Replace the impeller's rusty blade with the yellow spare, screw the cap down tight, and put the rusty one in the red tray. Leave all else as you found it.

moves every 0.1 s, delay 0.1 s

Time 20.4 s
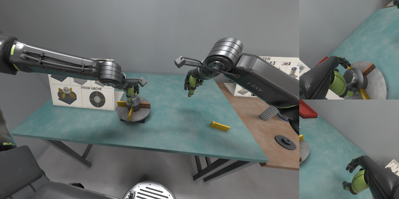C543 R547576346500600500510500600034t515522624i523572626m507571625r490540566l478539560e607556287 L478592350500600502477502403071t515495625i524409625m506410625r490460566l479461559e405519300 E512543

Lt500488500i500512500m500512500
Lt500488500i500512500m500512500
Lt500489500i500512500m500512500
Lt500491500i500505500m500499500
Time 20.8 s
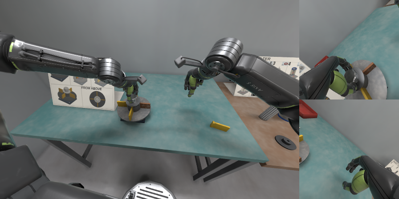C543 R547577346500600500510500600034t515522624i523572626m507571625r490540566l478539560e607556287 L478592350500600500477500403045t515483624i524424626m506423626r490460566l479461559e404518300 E512543

Lt500497500m500503499
L500496497t501480496i498510498m500511496r500500498l500500498
L500488498t503466489i498520495m499521493r500500497
L499479499t504461485i497524493m499524491l500500497
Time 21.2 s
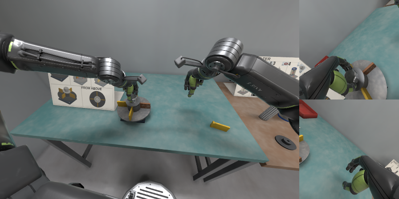C543 R547577346500600500510500600034t515522624i523572626m507571625r490540566l478539560e607556287 L478592350499600500477500403042t515480624i524424626m506423626r490460565l479461558e404518299 E512543

L495472498t504459484i497526493m499526491r500500497
R494499498 L483473496m500525491r500500497l501499498
R480501499 L462480495r500500497l501499498e465516476
R463504501 L445490494t502457483i498523493m501523491r500500497l501499498
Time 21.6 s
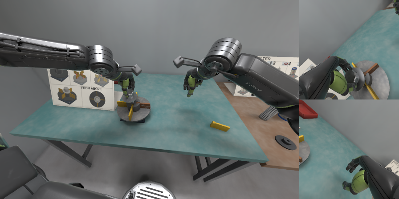C543 R544577346500600500510500600034t515522624i523572626m507571625r490540566l478539560e606556287 L472582349499600500477500403039t517481625i524427626m505426625r490460561l479460556e400516294 E512543

R447505503 L437496493
R437506503 L436498493r500499497l500500498
R435507503 L436498492
R436507502e447488520 L439498492l500500498
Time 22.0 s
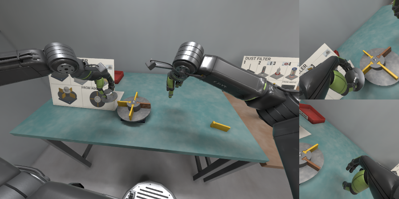C543 R518580348500600500510500600034t515522624i523572626m507571625r490540566l478539560e586554299 L443581346500600500477500403039t516481625i525428625m507426625r491459558l479459553e377540275 E512543

R438507502e447486515 L442498492
R445510502e450494511 L448498492499500501500r499499499l500499499
R459517501e461500507 L460497494
R476524500e477496503 L475497496
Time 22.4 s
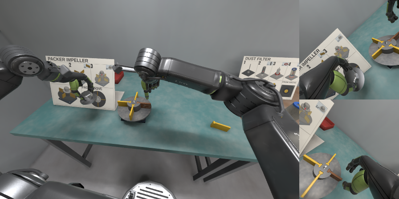C543 R496584349500600500510500600034t515522624i523572626m507571625r490540566l478539560e569550304 L423582344501600500477500403039t516481625i525428625m507426625r490459557l479459552e373560267 E512543

R492526499e493493500 L490496498r500499499
R500522498e499499500
R502510498
R501501499
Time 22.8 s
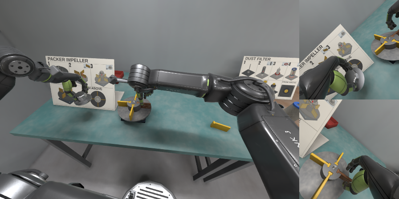C543 R492594349500600500510500600034t515522624i523572626m507571625r490540566l478539560e564550304 L418582343500600500477500403039t516481625i525428625m507426625r490458556l478458551e372567265 E512543

hold
hold
hold
hold
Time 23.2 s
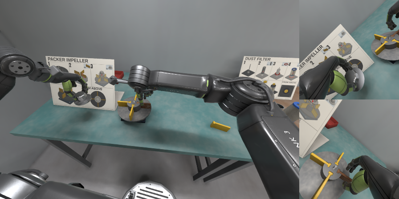C543 R492595349500600500510500600034t515522624i523572626m507571625r490540566l478539560e565550304 L418582343500600500477500403039t516481625i525428625m507426625r490458556l478458551e373567265 E512543

R502498498 L502496499
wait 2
L501497498
hold
R501500499
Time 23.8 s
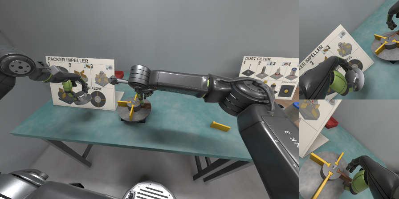C543 R492594349500600500510500600034t515522624i523572626m507571625r490540566l478539560e565550304 L418582343500600500477500403039t516481625i525428625m507426625r490458556l478458551e372566265 E512543

R502509501
R504519503t500505500i500493500m500495500
R503523503
R502523501t500505500i500493499m500495500
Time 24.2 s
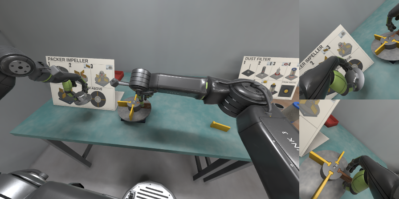C543 R493599350500600500510500600033t515523624i523571626m507571625r490540566l478539560e565552305 L418582343500600500477500403039t516481625i525428625m507426625r490458556l478458551e372566265 E512543

R501515499t500504500i500493499m500495500
R501504498t500504500i500494500m500495500
Rt500504500m500495500
Rt500504500i500495500m500495500
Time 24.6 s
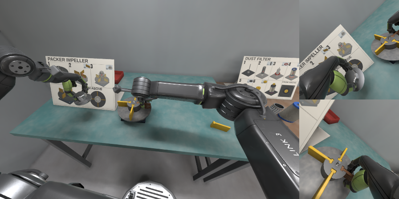C543 R493606350500600500510500600018t515529624i523561625m507564625r490540566l478539560e565555305 L418582343500600500477500403039t516481625i525428625m507426625r490458556l478458551e372566265 E512543

Rt500505500i500494500m500495500
Rt500505500i500499500m500495500
Rt500505500i500500499m500494500
Rt500505500m500499500
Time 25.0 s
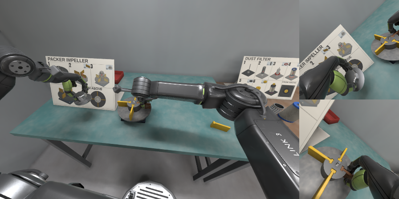C543 R493605351500600500510500600008t515534624i524558626m507558626r490540566l478539560e565555305 L418582343500600500477500403039t516481625i525428625m507426625r490458556l478458551e372566265 E512543

Rt500505500
Rt500506498i499496499m499495498l501500499
Rt502521491i498488496m499486493r500500497l501500497
Rt505534481i496480492m498479488
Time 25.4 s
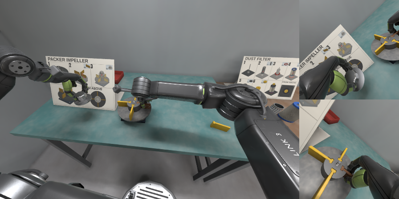C543 R493605350500600500510500600004t515538625i523558625m506557626r490540566l479539560e565555305 L418582343500600500477500403039t516481625i525428625m507426625r490458556l478458551e372567265 E512543

Rt506538477i496479490m498478486r500500497
Rt505538477m497478487r500500497l501500497
Lt503457482m499522492r500499500l500500499
Rr500500497
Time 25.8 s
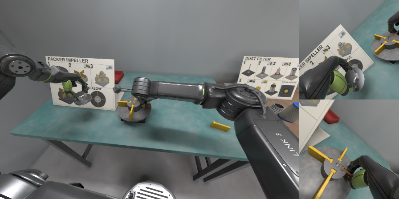C543 R493606350500600500510500600001t516539624i525556625m507555625r490540561l479539555e565555305 L418582343500600500477500403039t516481625i525428625m507426626r490458556l478458551e372566265 E512543

Rt505538478r500500497l500500498
hold
Rr500501497l500500498
R501496498500500502500
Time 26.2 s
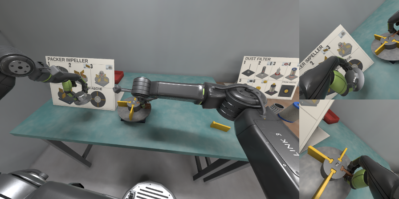C543 R493605350500600500510500599001t516539624i525556625m507555625r490540559l479539554e565555304 L418582343500600500477500403039t516481624i525428625m506426626r490457556l478458551e372567265 E512543

R502493498500500505500
R502488498500500506500r500501499l500501499
R502484498501500506500
R502480498
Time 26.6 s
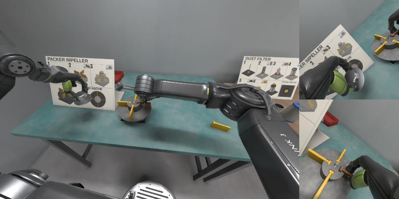C543 R493603350494600500510500599001t516539624i525556625m507555625r490541557l479540552e568555304 L418582343500600500477500403039t516481624i525428625m506426626r490457556l478458551e372567265 E512543

R501476498r499501499l500501499
R501473498
R502472498499499498500
R516475499499500495500
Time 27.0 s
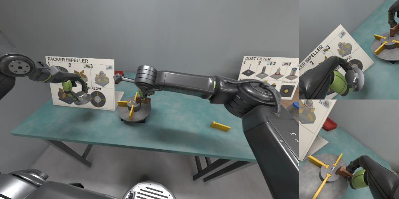C543 R493593350492600501510500600001t516539624i525555625m507555625r490542556l478541551e569551304 L418582343500600500477500403039t516481624i525428625m506426626r490457556l478458551e372567265 E512543

R532479499499501493500
R550488501500503495500
R560496504500505498500e543503488
R564503505500506499500
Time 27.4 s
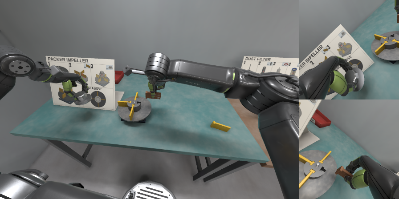C543 R509586351500600500513500599001t516539624i525555625m507555625r490542556l478541551e577545301 L418582343500600500477500403039t516481624i525428625m506426626r490457556l478458551e373566265 E512543

R564507505500505500500
R561513505500505500500
R559518505500505500500
R555522504500505500500
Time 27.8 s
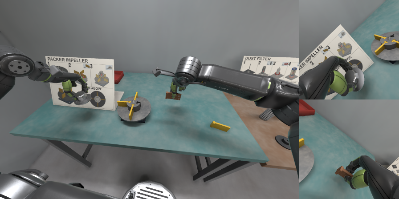C543 R535591354500600500521500598001t516539624i525555625m507555625r490542556l478541551e596549294 L418581343500600500477500403039t516481624i525428625m506426626r490457556l478458551e372566265 E512543

R550524503500504500500
R535527502500503500500
R519528501
R507528500
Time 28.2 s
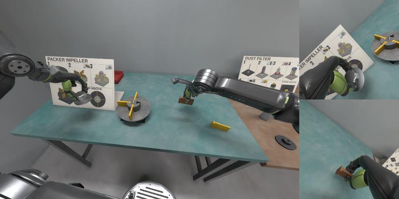C543 R553603356500600500526500597001t516539624i525555625m507555625r490542556l478541551e608556286 L418581343500600500477500403039t516481624i525428625m506426626r490457556l478458551e372567265 E512543

R502525499
R500515498
hold
hold
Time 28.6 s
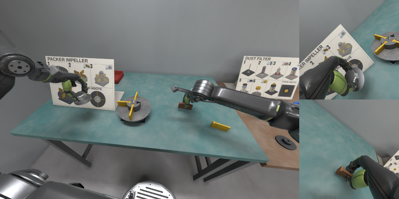C543 R554612356500600500526500597001t516539624i525555625m507555625r490542556l478541551e610561285 L418582343500600500477500403039t516481624i525428625m506426626r490457556l478458551e372567265 E512543

R501498499
R501499499
R501504498501500500500
R501509498502500500500
R501511498503500501500
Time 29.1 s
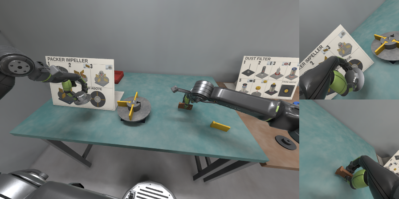C543 R554613356500600500526500597001t516539624i525555625m507555625r490542556l478541551e610562285 L418581343500600500477500403039t516481624i525428625m506426626r490457556l478458551e372567265 E512543

R501511498t504531484i495483492m498483490r500501500
R502507498501499500500t501513496i498494498m499493497
Rt500499500i500501500m501501500r500499500
R501499498t500497500i500503500m501503500r500499500
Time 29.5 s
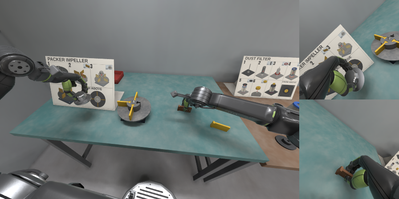C543 R555618356499600503525497597002t516538624i526555625m505555626r490543556l478541551e610564284 L418581343500600500477500403039t516481624i525428625m506426626r490457556l478458551e372567265 E512543

Rt500496500i500505500m501505500
Rt500485500i501515500m500516499r500498502l501498502
R501499499t500485500i499516500r500499506l501498505 Lt504457482
Rt500489500i499510500m499510500l500500504
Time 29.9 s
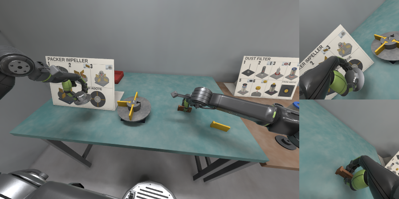C543 R555618356500600503525497597015t516532624i526562625m507562626r490541557l478541551e611564284 L418581343500600500477500403039t516481624i525428625m506426626r490457556l478458551e372567265 E512543

Ri498503500r500500504l500500503
Rr500500502l500500502
Rr500500502
Rt500501500r500500502l500500502
Rr500500502
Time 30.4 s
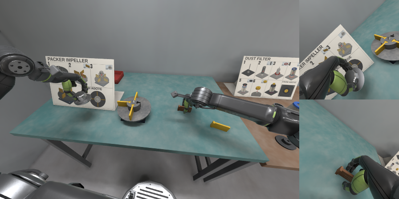C543 R555618356500600503525497597036t515521624i524572625m506572626r490540563l478539557e610564284 L418581343500600500477500403039t516480624i525428625m506426626r490457556l478458551e372567265 E512543

Rr500500502l501500502
Rr500500502
R501498499
R501488499l500500501
R502476498
R508467493500501500500
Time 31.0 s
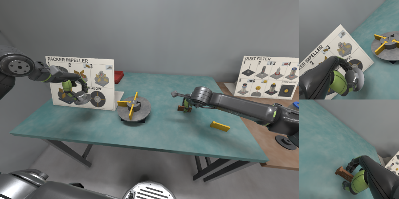C543 R555616356500600503525497597035t516522624i524572625m506572626r490540566l479539559e611563284 L418581343500600500477500403039t516480624i525428625m506426626r490457556l478458551e372567265 E512543

R515464486500502500500
R530471474499505500500
R544482463497507500500
R552491457497507500500
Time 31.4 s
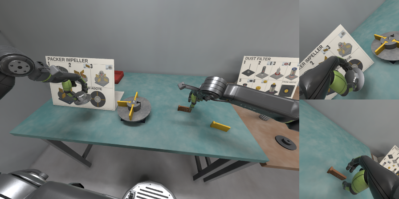C543 R562603350500600503529497596035t516522624i524572625m506572626r490540566l479539560e617557278 L418582343500600500477500403039t516480624i525428625m506426626r490457556l478458551e372567265 E512543

R552496456498507500500
R551498457499507500500
R547501460499506500500
R531510472499504500500
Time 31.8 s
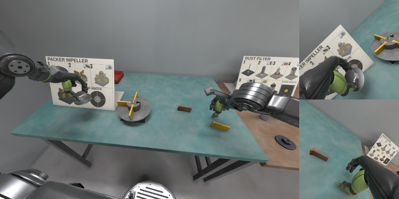C542 R583600332500600501539499592035t516522624i524572625m506572626r490540566l479539560e630557256 L418581343500600500477500403039t516480624i525428625m506426626r490457556l478458551e372567265 E512543

R515518486
R505514496
R501505499
hold
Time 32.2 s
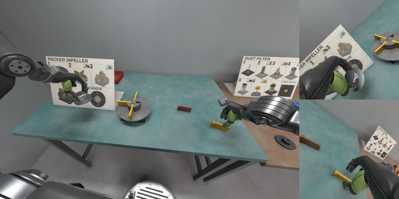C542 R592606325500600500542500591035t516522624i524572625m506572626r490540566l479539560e633559245 L418581344500600500477500403039t516480624i525428625m506426626r490457556l478458551e372567266 E512543

hold
R501499499
hold
hold
R501500500
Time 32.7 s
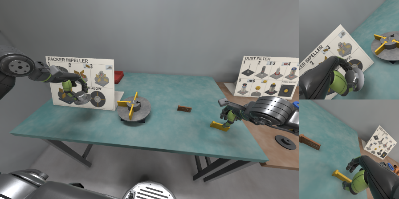C542 R592606325500600500542500591035t516522624i524572625m506572626r490540566l479539560e633559245 L418581344500600500477500403039t516480624i525428625m506426626r490457556l478458551e372567265 E512543

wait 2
R500499499
hold
R501504499
R502515500
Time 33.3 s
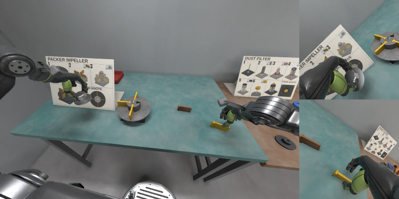C542 R592606325500600500542500591035t516522624i524572625m506572626r490540566l479539560e633559245 L418581344500600500477500403039t516480624i525428625m506426626r490457556l478458551e372567265 E512543

R502525501t499505500i500491500m500495500
R502527500
R501521499i500496500m500494500
R501510499t500504500i500495500m500494500
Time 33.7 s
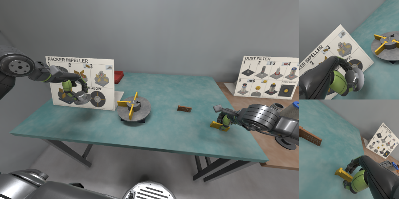C542 R592616326500600499542501591025t515526624i524565625m506568626r490540566l479539560e633562246 L418581344500600500477500403039t516480624i525428625m506426626r490457556l478458551e372567265 E512543

R500502499t500504500i500496500m500494500
Rt500504500m500494500
Rt500504500i500495500m500494500
Rt500504500i500496500m500494500
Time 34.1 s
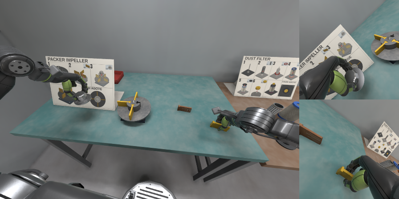C542 R592618326500600500542500591015t515530624i524561625m506561626r490540566l479539560e633563246 L418581344500600500477500403039t516480624i525428625m506426626r490457556l478458551e372567265 E512543

Rt500504500i500495500m500494500
Rt500505500i500495500m500494499
Rt500505500i500495500m500500499
Rt500501500
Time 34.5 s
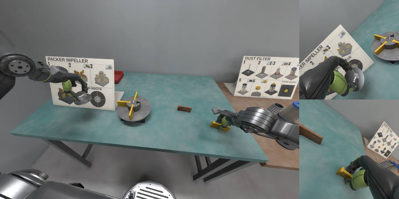C542 R592618326500600500542500591006t515534625i524556626m506555626r490540566l479539560e633563246 L418581344500600500477500403039t516480624i525428625m506426626r490457556l478458551e372567265 E512543

Rt501506498i499497498m500496498r500500499l500500499
Rt501512496i498495497m500492498r500500497l500500497
Rt502517494i498493497m499491497l501500497
Rt501516494r500500497
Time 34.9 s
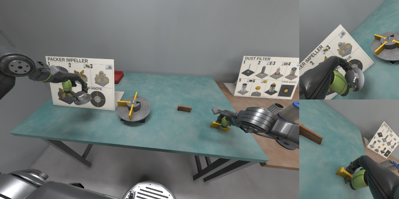C542 R592618326500600500542500591004t515536624i524555625m507554625r490540564l478539558e633563246 L418581344500600500477500403039t516480624i525428625m506426626r490457556l478458551e372567265 E512543

Ri498492497m499492496r500500497l501501498
Rl501501498
Rr500500497l500500498
Rr500500497l500500498
hold
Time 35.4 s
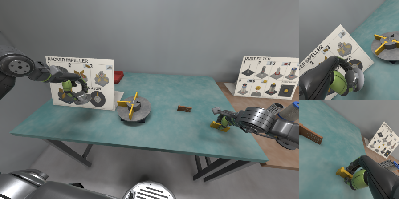C542 R592618326500600500542500591003t515536624i524554625m506554625r490540561l479540555e633563246 L418581344500600500477500403039t516480624i525428625m506426626r490457556l478458551e372567265 E512543

R501494499i499493498r500501497l500501498
R501484499
R500471499
R498459499i498493497r500501499l500501498
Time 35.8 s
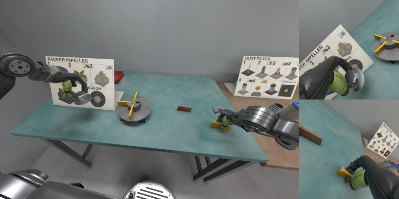C542 R592616326500600500542500591003t515536624i524554626m506554625r490541558l478541553e633562246 L418581344500600500477500403039t516480624i525428625m506426626r490457556l478458551e372567265 E512543

R488454502500498500500e497482511 Le500498500
R470456507500496500500
R454460512500495500500r499501499
R444464515500494500500
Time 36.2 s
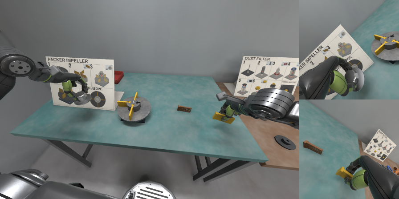C542 R586598327500600500540500592003t515536624i524554625m506554625r490542557l478542551e631556251 L418582344500600500477500403039t516480624i525428625m506426626r490457556l478458551e372567265 E512543

R440471515500493500500
R437480515500493500500
R436487515500493500500e461485549
R435490516501492500500e455486546
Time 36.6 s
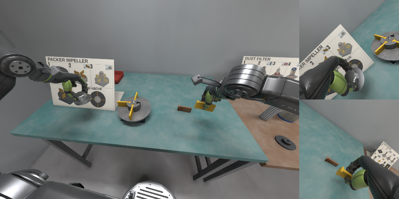C543 R560586334500600500531500595003t515536624i524554625m506554625r489542556l478542551e619549273 L418582344500600500477500403039t516480624i525428625m506426626r490457556l478458551e372567265 E512543

R434492516501492500500e452489542
R434494516500493501500
R434496516500493501500
R434497516501492501500
